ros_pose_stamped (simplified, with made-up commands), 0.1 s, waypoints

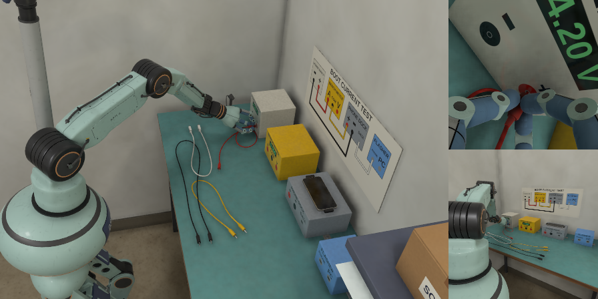R 676 391 48, 85 0 -53, 26 -87 42, 6, tips 0 -12 145, 5 3 141, -12 8 146. Base. Camera 220 -968 1119, 19 74 -65, 97 -23 2
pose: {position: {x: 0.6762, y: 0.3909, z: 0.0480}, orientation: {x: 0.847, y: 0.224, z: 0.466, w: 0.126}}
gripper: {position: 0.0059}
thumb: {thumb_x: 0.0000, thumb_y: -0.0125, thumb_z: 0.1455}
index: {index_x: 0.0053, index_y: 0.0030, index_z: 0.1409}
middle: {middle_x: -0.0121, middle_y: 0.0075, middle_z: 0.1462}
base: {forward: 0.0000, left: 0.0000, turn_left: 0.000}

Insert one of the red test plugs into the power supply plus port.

pose: {position: {x: 0.6766, y: 0.3913, z: 0.0485}, orientation: {x: 0.846, y: 0.224, z: 0.467, w: 0.126}}
gripper: {position: 0.0140}
thumb: {thumb_x: 0.0000, thumb_y: -0.0160, thumb_z: 0.1455}
index: {index_x: 0.0088, index_y: 0.0050, index_z: 0.1413}
middle: {middle_x: -0.0151, middle_y: 0.0091, middle_z: 0.1462}
base: {forward: 0.0000, left: -0.0005, turn_left: 0.000}
